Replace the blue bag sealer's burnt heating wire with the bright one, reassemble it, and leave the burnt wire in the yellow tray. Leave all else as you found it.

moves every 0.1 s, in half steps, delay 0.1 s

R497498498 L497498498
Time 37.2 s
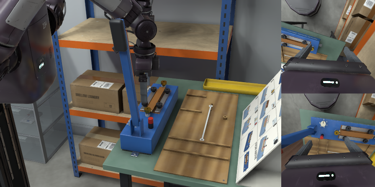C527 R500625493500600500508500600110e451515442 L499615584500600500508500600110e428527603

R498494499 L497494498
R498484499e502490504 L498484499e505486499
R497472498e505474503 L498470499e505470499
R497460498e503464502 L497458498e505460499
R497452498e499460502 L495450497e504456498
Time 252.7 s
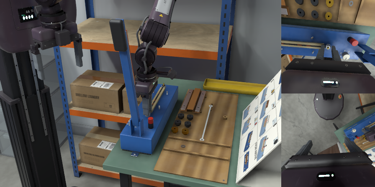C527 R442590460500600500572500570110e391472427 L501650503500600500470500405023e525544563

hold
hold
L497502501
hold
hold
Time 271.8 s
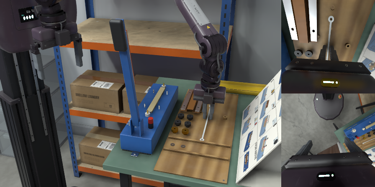C527 R442590461500600500572500570110e391472427 L558667519501600504595500470013e525547561

L497498501498500499494
hold
hold
hold
hold
L497498501500500500497
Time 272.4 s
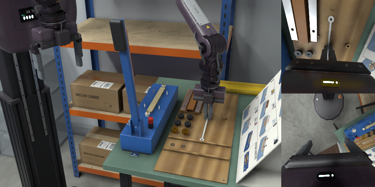C527 R442590460500600500572500570110e391472427 L558667519501600503595500470005e525547562

hold
hold
L497498501500500500509
hold
hold
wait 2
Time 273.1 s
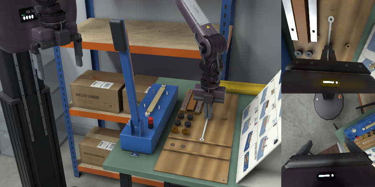C527 R442590460500600500572500570110e391472427 L558667520501600503595500470004e525547562

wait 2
L498478499
L498456499
L497434501
L492418502
L474408508
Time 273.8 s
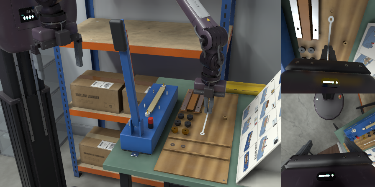C527 R442590460500600500572500570110e391472427 L558659519501600503595500470005e524544566

L451410518499500502500
L421444533
L397480542499500502500
L385496547
L384498544
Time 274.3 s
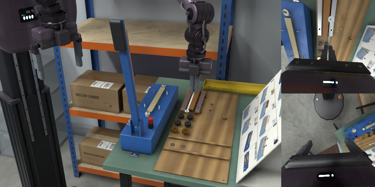C527 R442590461500600500572500570110e391472427 L542642526501600502595500470005e514538585

L385498542497500501500
Re503500499 L394502540e441498554
L423516529e463502532
L456528516499500502500
L481528510
